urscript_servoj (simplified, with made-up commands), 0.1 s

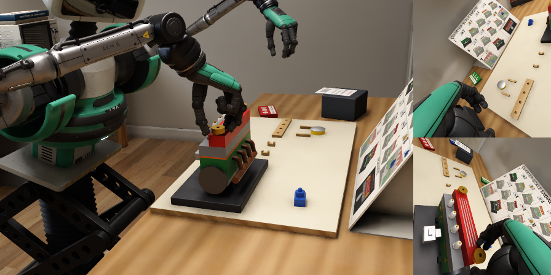R joints 133 64 -97 123 103 -63 12, 464 -120 979, -1 -1 -100, 65 76 -1, 36, tips 14 22 124, 24 72 125, 6 72 125, -10 41 63, -22 39 56. L joints 141 94 -96 96 107 -87 -25, 458 471 1022, 0 0 -100, -86 51 0, 35, tips 16 -22 124, 23 -72 125, 6 -72 125, -9 -40 66, -21 -39 60. Torso joints 144. Base. Camera 758 -907 1256, -35 87 -34, 93 36 -6
right: servoj([2.3219, 1.1193, -1.6974, 2.1464, 1.8003, -1.0975, 0.2028])
right: rq_move(160)
right: set_thumb([0.014, 0.022, 0.124])
right: set_index([0.024, 0.072, 0.125])
right: set_middle([0.006, 0.072, 0.125])
right: set_ring([-0.010, 0.041, 0.063])
right: set_little([-0.022, 0.039, 0.056])
left: servoj([2.4612, 1.6487, -1.6695, 1.6680, 1.8743, -1.5174, -0.4422])
left: rq_move(161)
left: set_thumb([0.016, -0.022, 0.124])
left: set_index([0.023, -0.072, 0.125])
left: set_middle([0.006, -0.072, 0.125])
left: set_ring([-0.009, -0.040, 0.066])
left: set_little([-0.021, -0.039, 0.060])
set_torso([0.144])
set_base([0.000, 0.000, 0.0000])

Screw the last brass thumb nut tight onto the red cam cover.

right: servoj([2.2826, 1.1154, -1.6793, 2.0793, 1.9509, -1.0860, -0.0997])
right: rq_move(161)
right: set_thumb([0.015, 0.022, 0.124])
right: set_middle([0.006, 0.073, 0.125])
right: set_ring([-0.010, 0.041, 0.065])
right: set_little([-0.021, 0.039, 0.057])
left: servoj([2.4617, 1.6499, -1.6689, 1.6695, 1.8738, -1.5182, -0.4418])
left: rq_move(162)
left: set_ring([-0.010, -0.040, 0.066])
set_base([0.000, 0.000, 0.0003])
